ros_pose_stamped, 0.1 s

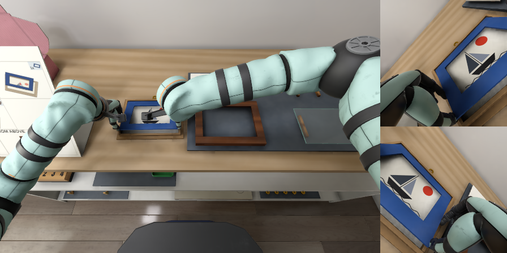R 486 34 792, -16 0 -99, 99 -1 -16, 16, tips 13 19 105, 13 59 105, 5 36 62. L 480 223 791, -16 -1 -99, -99 -6 16, 16, tips 10 -20 104, 13 -59 105, 5 -36 61. Base. Head 0 46. Camera 194 1 1255, 51 0 -86, 0 -100 0
right_pose: {position: {x: 0.4864, y: 0.0341, z: 0.7924}, orientation: {x: -0.710, y: -0.700, z: 0.058, w: 0.057}}
right_gripper: {position: 0.0161}
right_thumb: {thumb_x: 0.0126, thumb_y: 0.0192, thumb_z: 0.1046}
right_index: {index_x: 0.0130, index_y: 0.0594, index_z: 0.1051}
right_middle: {middle_x: 0.0054, middle_y: 0.0364, middle_z: 0.0622}
left_pose: {position: {x: 0.4803, y: 0.2227, z: 0.7909}, orientation: {x: 0.726, y: -0.683, z: -0.054, w: 0.056}}
left_gripper: {position: 0.0155}
left_thumb: {thumb_x: 0.0103, thumb_y: -0.0196, thumb_z: 0.1041}
left_index: {index_x: 0.0126, index_y: -0.0593, index_z: 0.1051}
left_middle: {middle_x: 0.0051, middle_y: -0.0361, middle_z: 0.0614}
base: {forward: 0.0000, left: 0.0000, turn_left: 0.000}
head: {pan: 0.000, tilt: 0.798}

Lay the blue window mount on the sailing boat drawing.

right_pose: {position: {x: 0.4878, y: 0.0343, z: 0.7922}, orientation: {x: -0.730, y: -0.680, z: 0.048, w: 0.050}}
right_gripper: {position: 0.0143}
right_thumb: {thumb_x: 0.0175, thumb_y: 0.0202, thumb_z: 0.1045}
right_index: {index_x: 0.0136, index_y: 0.0588, index_z: 0.1053}
right_middle: {middle_x: 0.0053, middle_y: 0.0366, middle_z: 0.0629}
left_pose: {position: {x: 0.4805, y: 0.2221, z: 0.7902}, orientation: {x: 0.744, y: -0.665, z: -0.042, w: 0.052}}
left_thumb: {thumb_x: 0.0132, thumb_y: -0.0197, thumb_z: 0.1042}
left_index: {index_x: 0.0132, index_y: -0.0589, index_z: 0.1051}
base: {forward: 0.0000, left: 0.0001, turn_left: 0.000}
